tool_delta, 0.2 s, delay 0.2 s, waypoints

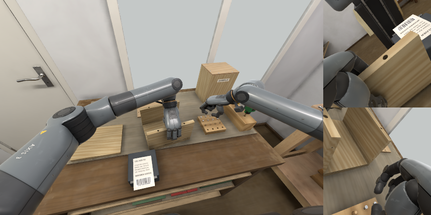R 252 452 434, 0 100 0, -77 0 64, 7, tips 17 30 107, 25 63 109, 6 44 75, -13 40 67. L 36 475 323, 1 100 -3, -25 3 97, 9, tips 17 -33 123, 25 -58 125, 6 -58 124, -13 -56 121. Base. Head -8 43. Camera 576, 0 68 73, 100 0 0

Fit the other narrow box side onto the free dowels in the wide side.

R499501501500500500501t500500500i500500501m500500501r500500501 L501501525500500499491t507454473i498529485m500513494r501508496 B500500500
